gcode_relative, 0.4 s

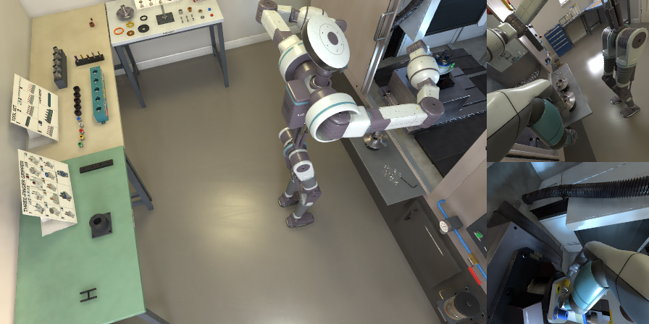R 832 198 288, 58 -34 -74, 50 87 0, 27, tips 22 25 153, 22 91 154, 9 54 93. L 369 419 201, 2 1 -100, -6 100 1, 19, tips 22 -31 153, 23 -85 155, 9 -55 93. Base. Camera -615 -1071 1805, 11 52 -84, 96 -28 -5

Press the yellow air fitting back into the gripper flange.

T1 G91 G1 X0.3 Y-0.4 Z-0.5 A0.0 B0.0 C0.0 S16.3
T1 M100 (thumb) 0.3 8.6 -0.3
T1 M100 (index) 1.2 -7.3 -0.1
T2 G91 G1 X0.0 Y0.0 Z0.0 A0.0 B0.0 C0.0 S19.0
